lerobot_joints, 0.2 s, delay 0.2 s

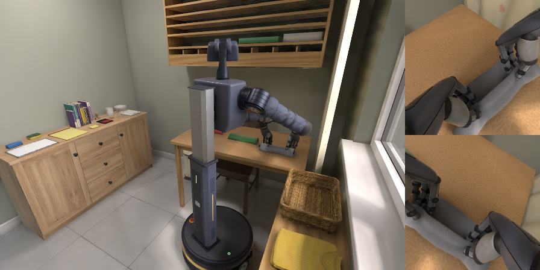R joints 53 29 -65 62 68 -70 11, 564 -185 85, -52 1 -85, 81 33 -49, 6, tips 16 27 125, 21 47 125, 4 49 125, -12 47 121, -28 48 110. L joints 43 8 -61 70 43 -69 61, 521 -58 83, -44 -37 -82, -88 -1 47, 8, tips 16 -30 125, 22 -53 126, 4 -53 126, -12 -48 122, -28 -49 110. Torso joints 763. Base. Camera -808 -811 788, 60 70 -39, 75 -66 -3
{"right_j1.pos": 52.7, "right_j2.pos": 28.6, "right_j3.pos": -65.4, "right_j4.pos": 61.9, "right_j5.pos": 68.2, "right_j6.pos": -69.8, "right_j7.pos": 11.1, "right_grip.pos": 6, "right_thumb_x.pos": 15.7, "right_thumb_y.pos": 27.2, "right_thumb_z.pos": 125.1, "right_index_x.pos": 20.6, "right_index_y.pos": 47.4, "right_index_z.pos": 124.7, "right_middle_x.pos": 4.1, "right_middle_y.pos": 49.4, "right_middle_z.pos": 125.3, "right_ring_x.pos": -12.1, "right_ring_y.pos": 47.4, "right_ring_z.pos": 121.4, "right_little_x.pos": -28.0, "right_little_y.pos": 48.4, "right_little_z.pos": 109.7, "left_j1.pos": 43.0, "left_j2.pos": 8.3, "left_j3.pos": -60.8, "left_j4.pos": 70.3, "left_j5.pos": 43.1, "left_j6.pos": -69.2, "left_j7.pos": 61.3, "left_grip.pos": 8, "left_thumb_x.pos": 16.4, "left_thumb_y.pos": -30.4, "left_thumb_z.pos": 125.2, "left_index_x.pos": 22.1, "left_index_y.pos": -53.3, "left_index_z.pos": 126.0, "left_middle_x.pos": 3.9, "left_middle_y.pos": -52.9, "left_middle_z.pos": 126.0, "left_ring_x.pos": -12.4, "left_ring_y.pos": -47.9, "left_ring_z.pos": 122.1, "left_little_x.pos": -27.9, "left_little_y.pos": -49.1, "left_little_z.pos": 109.6, "t1.pos": 762.8, "forward.pos": 0.0, "left.pos": 0.0, "turn_left.pos": 0.0}

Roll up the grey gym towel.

{"right_j1.pos": 52.1, "right_j2.pos": 29.2, "right_j3.pos": -65.1, "right_j4.pos": 62.9, "right_j5.pos": 67.6, "right_j6.pos": -68.1, "right_j7.pos": 10.7, "right_grip.pos": 0, "right_thumb_x.pos": 16.0, "right_thumb_y.pos": 44.2, "right_thumb_z.pos": 120.5, "right_index_x.pos": 19.9, "right_index_y.pos": 40.4, "right_index_z.pos": 122.0, "right_middle_x.pos": 4.3, "right_middle_y.pos": 46.9, "right_middle_z.pos": 124.0, "right_ring_x.pos": -12.0, "right_ring_y.pos": 47.1, "right_ring_z.pos": 121.2, "right_little_x.pos": -28.0, "right_little_y.pos": 49.4, "right_little_z.pos": 109.7, "left_j1.pos": 43.5, "left_j2.pos": 8.9, "left_j3.pos": -62.7, "left_j4.pos": 71.1, "left_j5.pos": 41.7, "left_j6.pos": -68.3, "left_j7.pos": 63.0, "left_grip.pos": 0, "left_thumb_x.pos": 16.1, "left_thumb_y.pos": -46.7, "left_thumb_z.pos": 120.5, "left_index_x.pos": 20.7, "left_index_y.pos": -45.0, "left_index_z.pos": 123.5, "left_middle_x.pos": 3.8, "left_middle_y.pos": -48.0, "left_middle_z.pos": 124.1, "left_ring_x.pos": -12.7, "left_ring_y.pos": -47.7, "left_ring_z.pos": 121.3, "left_little_x.pos": -27.7, "left_little_y.pos": -49.9, "left_little_z.pos": 109.5, "t1.pos": 762.1, "forward.pos": 0.0, "left.pos": 0.0, "turn_left.pos": 0.0}
